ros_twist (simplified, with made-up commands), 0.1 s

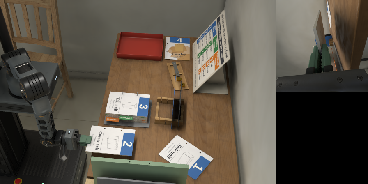R 429 -234 64, 100 0 -1, -1 0 -100, 4. Base. Camera 772 -1216 1464, -8 68 -73, 99 12 0

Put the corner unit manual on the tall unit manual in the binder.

twist: {linear: {x: 0.053, y: 0.198, z: 0.093}, angular: {x: 0.00, y: 0.00, z: 0.00}}
gripper: {position: 0.000}
cmd_vel: {linear: {x: 0.000, y: 0.000}, angular: {z: 0.00}}
